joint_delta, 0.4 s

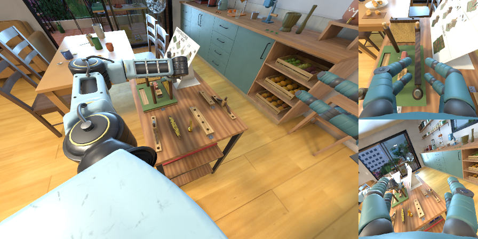R joints 40 25 -23 139 50 -64 129, 439 5 386, 58 81 -7, 73 -56 -38, 112, tips 19 -66 131, 19 66 131, -19 66 131, -19 -66 131. L joints 93 85 -99 107 -144 89 6, 470 585 159, 25 75 -61, 94 -33 -2, 25, tips 18 21 131, 19 -20 131, -19 -21 131, -19 21 131. Torso joints 641. Base. Head 49 50. Camera 103 60 537, 42 49 -77, 76 -65 0

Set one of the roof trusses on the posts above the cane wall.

R492502500502498506496500 L554408539468571595473512t500506501i500494500m500494501r500506500 T504 B500500500
